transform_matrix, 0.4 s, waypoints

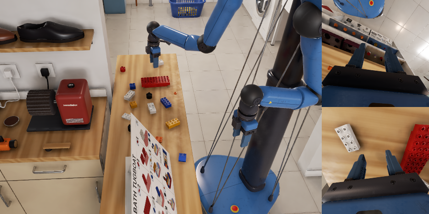R 343 -553 59, 0 0 -100, -2 100 0, 50. L 235 215 157, 0 0 -100, 0 100 0, 49. Base. Camera 791 863 1034, -24 -71 -67, -94 33 0
right matrix: -1.000 -0.018 0.003 0.343 -0.018 1.000 0.004 -0.553 -0.003 0.004 -1.000 0.059; gripper: 0.050
left matrix: -1.000 -0.001 -0.001 0.235 -0.001 1.000 0.002 0.215 0.001 0.002 -1.000 0.157; gripper: 0.049
base: 0.000 0.000 0.000

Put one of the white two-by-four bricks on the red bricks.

right matrix: -0.991 -0.134 -0.003 0.299 -0.134 0.991 0.001 -0.616 0.003 0.001 -1.000 0.050
left matrix: -1.000 -0.001 -0.001 0.235 -0.001 1.000 0.002 0.216 0.001 0.002 -1.000 0.157
